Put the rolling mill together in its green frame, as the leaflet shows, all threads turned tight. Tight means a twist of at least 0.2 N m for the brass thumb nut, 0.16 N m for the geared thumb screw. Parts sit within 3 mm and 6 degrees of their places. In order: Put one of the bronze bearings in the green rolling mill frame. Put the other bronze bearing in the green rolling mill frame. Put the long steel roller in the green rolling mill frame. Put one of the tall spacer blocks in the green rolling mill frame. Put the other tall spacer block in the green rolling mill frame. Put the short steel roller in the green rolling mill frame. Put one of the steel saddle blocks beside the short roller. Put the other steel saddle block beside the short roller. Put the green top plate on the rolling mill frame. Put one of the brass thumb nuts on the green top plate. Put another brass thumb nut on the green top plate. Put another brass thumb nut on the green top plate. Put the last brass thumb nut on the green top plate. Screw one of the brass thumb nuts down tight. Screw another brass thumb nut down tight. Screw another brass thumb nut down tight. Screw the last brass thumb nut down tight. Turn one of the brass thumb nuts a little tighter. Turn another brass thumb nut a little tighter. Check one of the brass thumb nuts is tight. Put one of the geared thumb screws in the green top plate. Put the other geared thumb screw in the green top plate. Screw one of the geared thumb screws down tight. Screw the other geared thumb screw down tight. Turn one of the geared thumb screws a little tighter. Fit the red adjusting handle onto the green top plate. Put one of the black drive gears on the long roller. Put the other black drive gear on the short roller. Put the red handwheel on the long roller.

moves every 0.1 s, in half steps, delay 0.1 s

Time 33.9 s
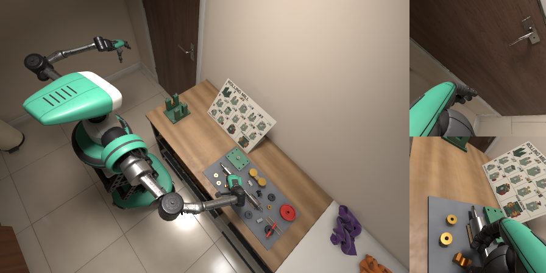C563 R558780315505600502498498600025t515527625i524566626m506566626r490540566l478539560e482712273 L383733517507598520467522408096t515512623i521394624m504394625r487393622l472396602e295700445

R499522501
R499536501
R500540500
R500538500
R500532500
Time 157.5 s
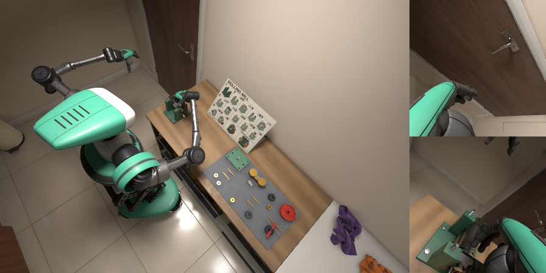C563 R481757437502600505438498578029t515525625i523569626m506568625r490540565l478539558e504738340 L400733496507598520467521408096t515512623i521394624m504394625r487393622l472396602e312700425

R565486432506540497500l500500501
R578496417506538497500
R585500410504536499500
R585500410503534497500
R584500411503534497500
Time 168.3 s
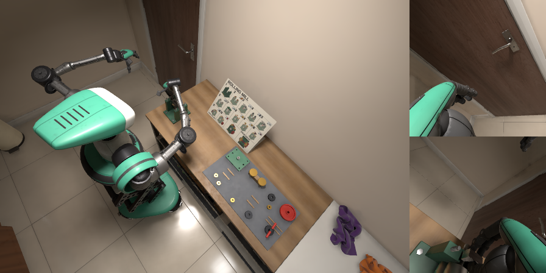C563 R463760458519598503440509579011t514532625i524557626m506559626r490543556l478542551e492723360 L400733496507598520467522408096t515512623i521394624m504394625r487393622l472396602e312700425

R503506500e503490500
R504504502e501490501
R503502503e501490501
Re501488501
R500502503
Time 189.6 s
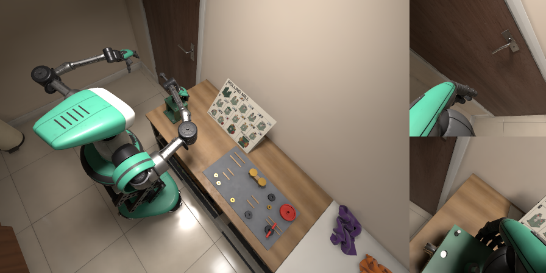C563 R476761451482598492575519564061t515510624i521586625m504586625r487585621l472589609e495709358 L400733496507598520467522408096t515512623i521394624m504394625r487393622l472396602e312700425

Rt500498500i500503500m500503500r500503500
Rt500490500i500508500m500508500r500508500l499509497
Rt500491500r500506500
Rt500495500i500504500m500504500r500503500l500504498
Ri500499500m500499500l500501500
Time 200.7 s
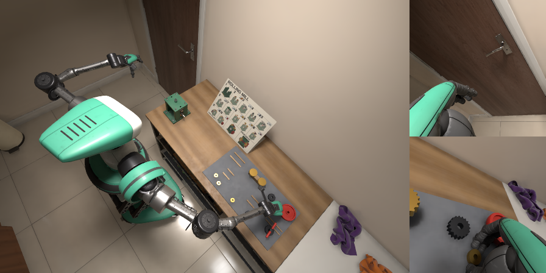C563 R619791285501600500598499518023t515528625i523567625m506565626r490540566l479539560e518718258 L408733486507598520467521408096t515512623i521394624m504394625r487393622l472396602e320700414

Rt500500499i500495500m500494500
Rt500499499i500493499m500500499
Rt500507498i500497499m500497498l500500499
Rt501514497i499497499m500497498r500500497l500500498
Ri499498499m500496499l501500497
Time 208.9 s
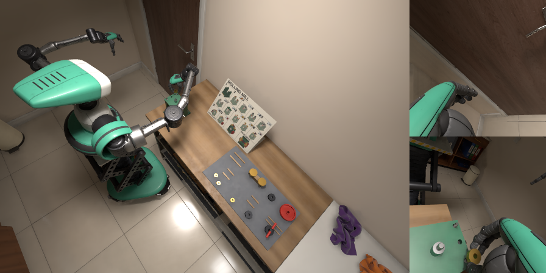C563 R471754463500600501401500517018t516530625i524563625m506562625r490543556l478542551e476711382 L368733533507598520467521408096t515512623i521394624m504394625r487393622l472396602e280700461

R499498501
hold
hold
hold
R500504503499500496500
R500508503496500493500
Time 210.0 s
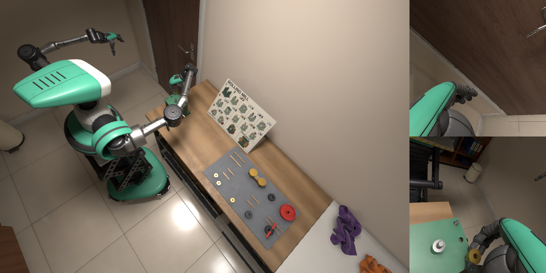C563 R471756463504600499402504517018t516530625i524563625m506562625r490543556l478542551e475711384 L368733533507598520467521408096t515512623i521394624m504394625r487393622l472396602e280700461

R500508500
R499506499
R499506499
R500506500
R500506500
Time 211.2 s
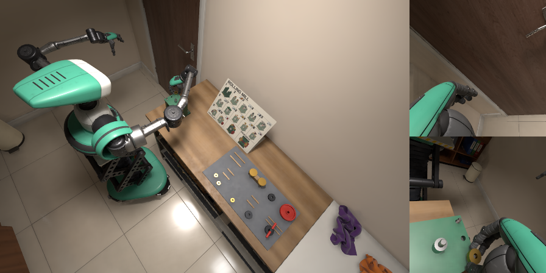C563 R471759463503600499402504519018t516530625i524563626m506562625r490543556l478542551e476713383 L368733533507598520467521408096t515512623i521394624m504394625r487393622l472396602e280700461

R503500497501602499500
R503502497500606500500e537478414
R501502499501602501500
R501500499503598500500
R501500499503594500500e506450465
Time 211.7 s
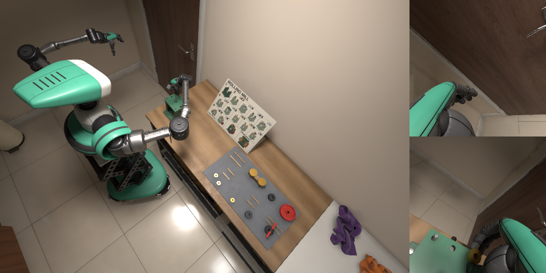C563 R471758463503600496450505586018t516530625i524563625m507562625r490543556l478542551e486708363 L368733533507598520467521408096t515512623i521394624m504394625r487393622l472396602e280700461

R500502497501590501500
R500502497501590501500e496468498
R500502497500596500500e494488517
R500502497500600500500
R499502499500604500500
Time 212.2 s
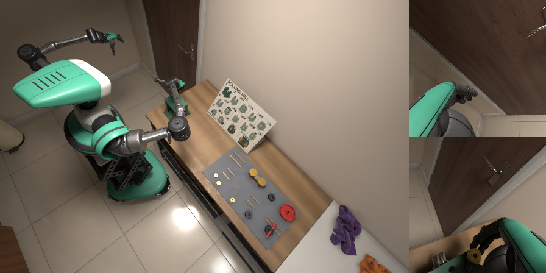C563 R471758463499600498532503595018t516530624i525563625m507562625r490543556l478542551e486699359 L368733533507598520467521408096t515512623i521394624m504394625r487393622l472396602e280700461

R499500499499606499500e472480570
R499502499499606499500
R500502500499606499500
R499502499499606501500e453498582
R499502499499606501500
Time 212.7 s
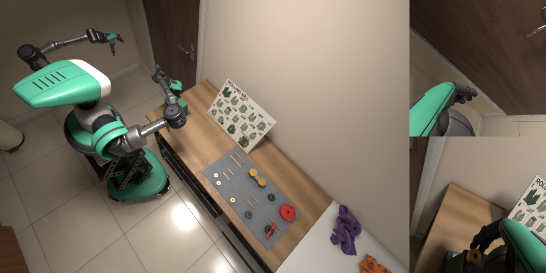C563 R471758463498600502596502529018t516530624i524563625m507562625r490543556l478542551e479697376 L368733533507598520467522408096t515512623i521394624m504394625r487393622l472396602e280700461

R500500500499608501500e445510576
R497500500497592500500
R497500500497550500500
hold
hold
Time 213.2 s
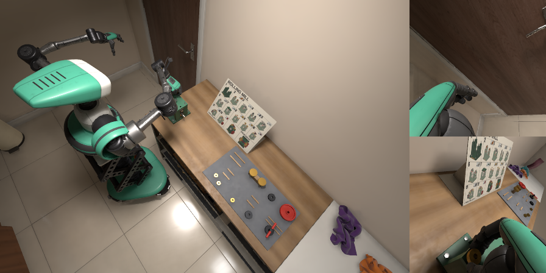C563 R471758463499600503587502451018t515530624i524563625m507562625r490543556l478542551e467699392 L368733533507598520467521408096t515512623i521394624m504394625r487393622l472396602e280700461

R499500499500500500500
hold
Rt502511497i499497499m499494497
Rt501506499i499498500m500497499
Rt500501500i500499500m500499500
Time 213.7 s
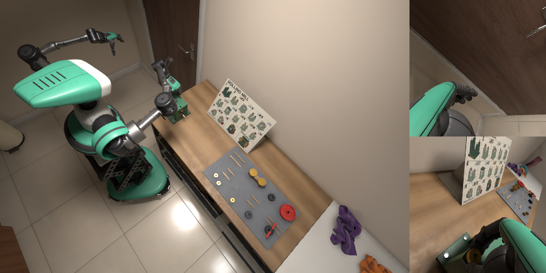C563 R471758463499600503587502451018t515530624i524563625m506562625r490543556l478542551e467699392 L368733533507598520467521408096t515512623i521394624m504394625r487393622l472396602e280700461

Rt500499500i500500499m500501500
R500502500t500499500i500501500m500501500
Rt500498500i500502500m500502500
Rt500498500i500503500m500503500
Rt500493500i500507500m500509500r500499502l500499502
Rr500499504l501498503
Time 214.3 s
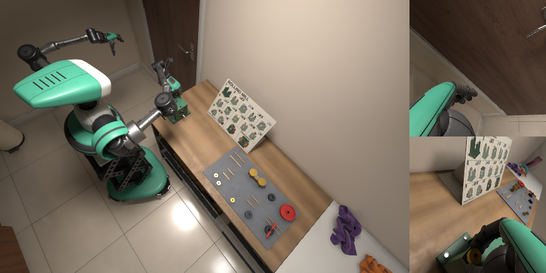C563 R471759463499600503587503451024t516527625i525566625m506565625r490543556l478542551e467699392 L368733533507598520467521408096t515512623i521394624m504394625r487393622l472396602e280700461

Rt499496500i499504500m500505500r500497505l501498506
Rr500499506
Rl500500503
Rr500501503l500500502
R501490499r500500502l500500502
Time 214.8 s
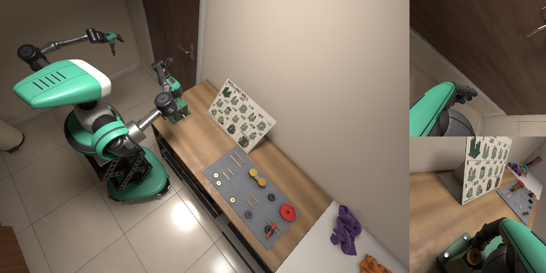C563 R471759463499600503587503451036t515521625i524572625m506572625r490540563l479540557e467699392 L368733533507598520467521408096t515512623i521394624m504394625r487393622l472396602e280700461

R502466496r500500502
R512450481e508458479 Le501500501
R530456447e532452446
R547468415500498500500e548450417
R558478397499496501500e555464400
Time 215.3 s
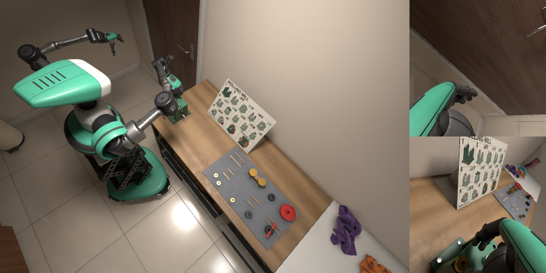C563 R474751458499600504587502451036t515521625i524572625m506572625r490540566l478540559e470692387 L368733534507598520467521408096t515512623i521394624m504394625r487393622l472396602e280700461

R561480392e549470391
R561482389497498500500
R559480390497496500500
R559482390
R562484390499498499500
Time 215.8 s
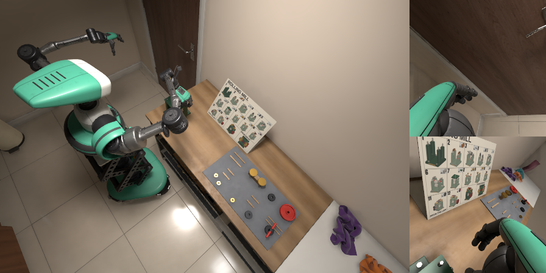C563 R489745430499600503589502454036t515521625i524572625m506572625r490540566l478540559e483685358 L368733533507598520467521408096t515512623i521394624m504394625r487393622l472396602e280700461

R562486390499496499500e506506380
R561490389e496510381
R559494390497498500500
R561498392497498500500
R561500392
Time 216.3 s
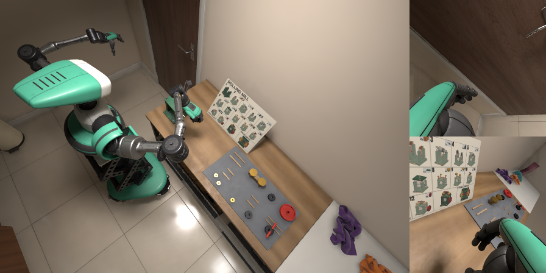C563 R505742400499600503590502456036t515521625i524572625m506572625r490540566l478540559e484689325 L368733533507598520467521408096t515512623i521394624m504394625r487393622l472396602e280700461

R562500390499496499500
R562500390
R561500392499498499500
R561498392499498499500
R561502392499498499500
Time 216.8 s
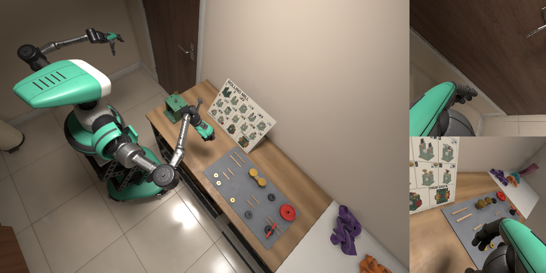C563 R522742371499600502591502459036t515521625i524572625m506572625r490540566l478540559e475703299 L368733533507598520467521408096t515512623i521394624m504394625r487393622l472396602e280700461

R561506392499496499500
R559516393
R559530396499498499500e459542467
R557544400499498499500e463540472
R554558406499496499500e464538476
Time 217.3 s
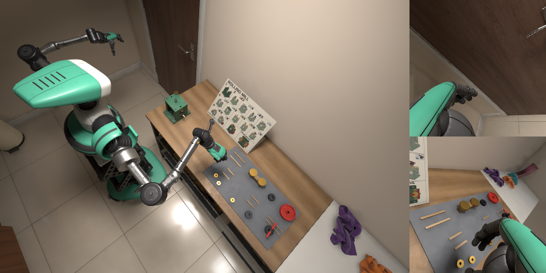C563 R538746342499600501592501462036t515521625i524572625m506572625r490540566l478540559e463715285 L368733533507598520467521408096t515512623i521394624m504394625r487393622l472396602e280700461

R550566407
R550568410499498499500
R550568410
R553568410500498497500
R551566411500498497500e497508500
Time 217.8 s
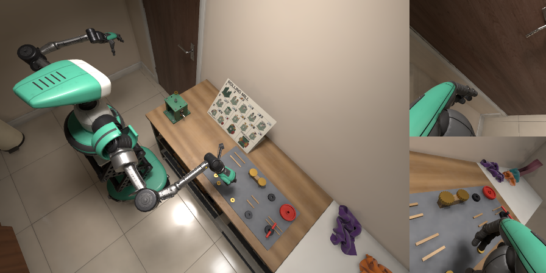C563 R551763317499600500593501464036t515521625i524572625m506572625r490540566l478540559e456721281 L368733533507598520467522408096t515512623i521394624m504394625r487393622l472396602e280700461

R548562417500498497500
R542556428500498497500
R533544445499498499500
R524528464
R512512483
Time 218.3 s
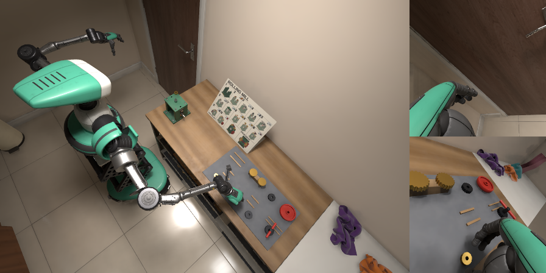C563 R563779296499600500594501466036t515521625i524572625m506572625r490540566l478540559e458720282 L368733533507598520467522408096t515512623i521394624m504394625r487393622l472396602e280700461

hold
R501498501
hold
R500506500e503492500
R500522500501500499500e507488502
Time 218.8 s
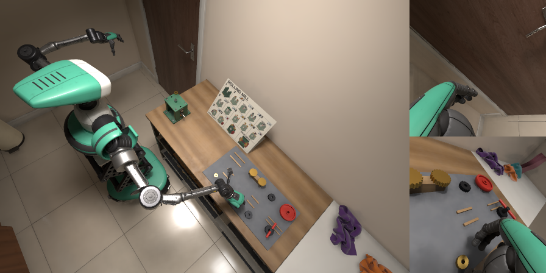C563 R565780294500600500594500466036t515521625i524572625m506572625r490540566l479540559e459719283 L368733533507598520467522408096t515512623i521394624m504394625r487393622l472396602e280700461

R500536503e507488504
R500540503e511488506
R500538500e514490509
R500532500e510492507
R500520500
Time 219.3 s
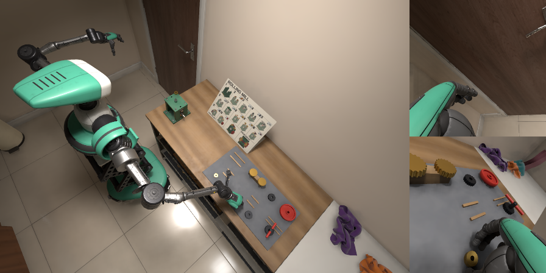C563 R565790294500600500594500466036t515521625i524572625m506572625r490540566l479540559e462716284 L368733533507598520467521408096t515512623i521394624m504394625r487393622l472396602e280700461

hold
R500502500
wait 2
Rt500506499i500496500m500496500
Rt500507499i500495500m500495500
Rt500506500i500495500m500495500
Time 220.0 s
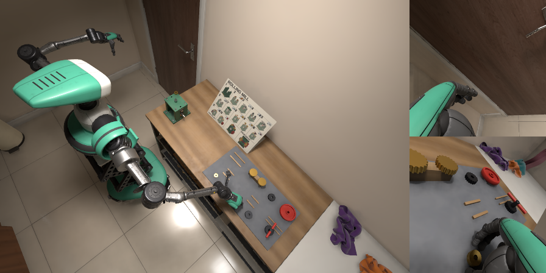C563 R565792294501600501594500466034t515522625i524571625m506571625r490540566l479540559e463715285 L368733533507598520467521408096t515512623i521394624m504394625r487393622l472396602e280700461

Rt500504500i500495500m500495500
Rt500503500i500495500m500495500
Rt500504500i500495500m500495500
Rt500501500i500499500m500499500
Rt501506498i500498499m500498498r500500499
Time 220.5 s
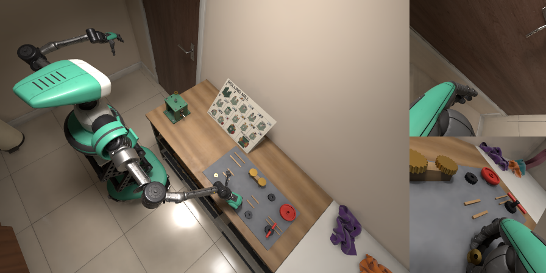C563 R565792294501600501594500466021t515528625i524564626m506564626r490540566l479540559e463715285 L368733533507598520467521408096t515512623i521394624m504394625r487393622l472396602e280700461

Rt501511497i499496499m500496498r500500497l500500497
Rt501513496i499494498m500494497l501500497
Rr500500497
Rt501512497i499493498m499493498r500500497l501501498
Rt501508498i499496499m499495499l500500498
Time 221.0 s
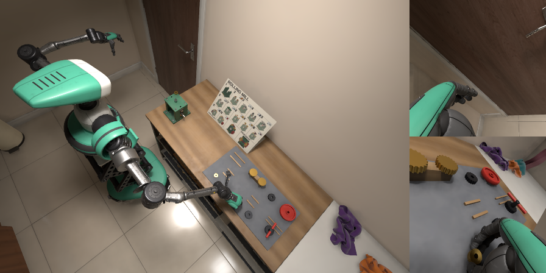C563 R565792294501600501594500466019t515530624i524563625m507564625r490540562l479540556e463715285 L368733533507598520467522408096t515512623i521394624m504394625r487393622l472396602e280700461

Rr500500497l500500498
Rl500500498
R499490501r500501497l500501498
R497468503500498500500
R490448515500490500500t500508498l500501498
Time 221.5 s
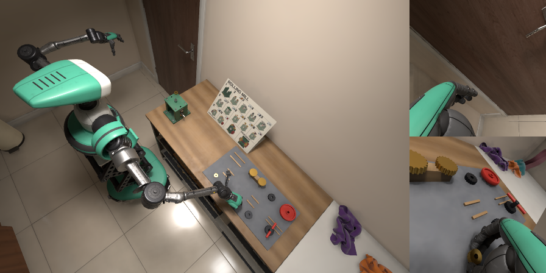C563 R564790295500600500594500466019t515529624i523563625m506564625r490541558l479541553e462715285 L368733533507598520467521408096t515512623i521394624m504394625r487393622l472396602e280700461

R472438540500472500500r499501498
R455436563500456500500t500510498i500495499
R445432579500446500500t501511497m500494497r500501499l500501499
R442432587500442500500t501512496i499494498r500501499
R440432588501442501500t501512497
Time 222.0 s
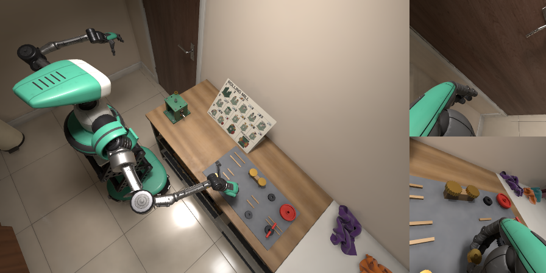C563 R555773309501600500600499500019t515530624i524563625m506564625r490542556l478542551e452718278 L368733533507598520467522408096t515512623i521394624m504394625r487393622l472396602e280700461

R440432588500440503500m500494498
R440430588500440503500
R439434590501440501500e496504498
R437438591501438501500e507508504
R436446595501436501500
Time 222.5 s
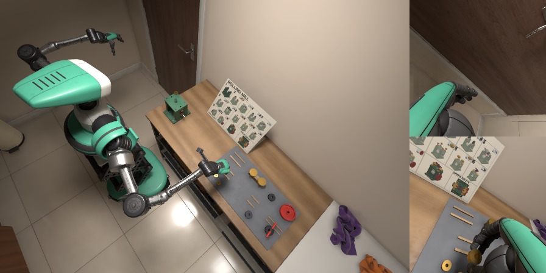C563 R539756332501600500586499551019t515530624i523563625m506564625r490543556l478542551e447719275 L368733533507598520467521408096t515512623i521394624m504394625r487393622l472396602e280700461

R433460601501432501500
R430476604500430503500
R428488605500430503500
R427496603500430503500
R427500603501430501500
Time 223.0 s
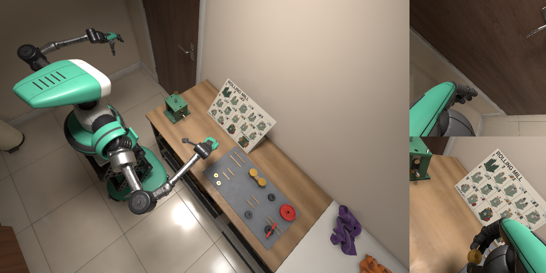C563 R520748358502600499540500592019t515530624i523563625m506564625r490543556l478542551e453717278 L368733533507598520467522408096t515512623i521394624m504394625r487393622l472396602e280700461

R427502606503430503500
R427502606503430503500
R427500606501430501500
R427500606501430501500
R425502605500428503500e569462586 Le499500499
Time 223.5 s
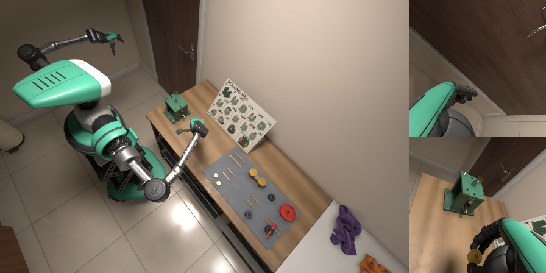C563 R501748386502600500477500597019t515530624i523563625m506564625r490543556l478542551e467710289 L368733533507598520467522408096t515512623i521394624m504394625r487393622l472396602e280700461

R427502603500430503500e567460599
R430498604500432500500e558460607
R427500603501430501500e552466624
R427500603501430501500e542474633
R427500603501432501500e530484644
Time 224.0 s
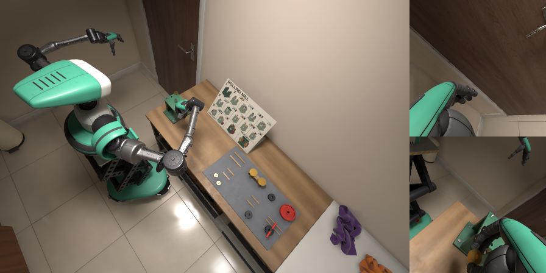C563 R482748413501600500423501563019t515530624i523563625m506564625r490543556l478542551e484700316 L368733533507598520467522408096t515512623i521394624m504394625r487393622l472396602e280700461

R427500603501432499500e516490649
R427498603501432499500e499492654
R428500599500434500500e482502656
R431502594500436500500e465504647
R443510580500446500500e457510624
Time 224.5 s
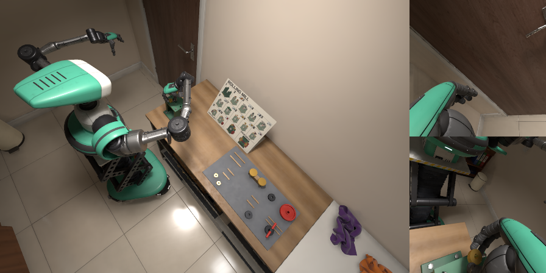C563 R463748441501600500400501506019t515530624i523563625m506564625r490543556l478542551e486698357 L368733533507598520467521408096t515512623i521394624m504394625r487393622l472396602e280700461

R461524552501466499500e467514579
R481536523501482499500e483518540
R496520507t501511497i499495499m500495498
Rt500508498i500496499m500496499r500501500
hold
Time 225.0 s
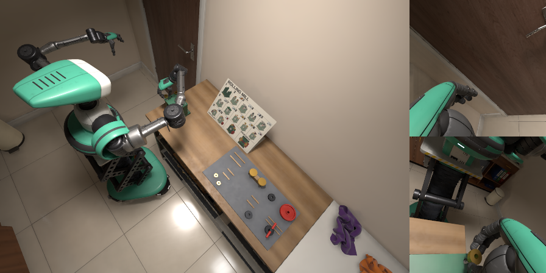C563 R456754451501600501402502482019t515530624i523563625m506564625r490543556l478542551e479701377 L368733533507598520467522408096t515512623i521394624m504394625r487393622l472396602e280700461

hold
R501504501t501508498i499496499m500495498
R503510500503500500500
R503510500
R501508499501500499500
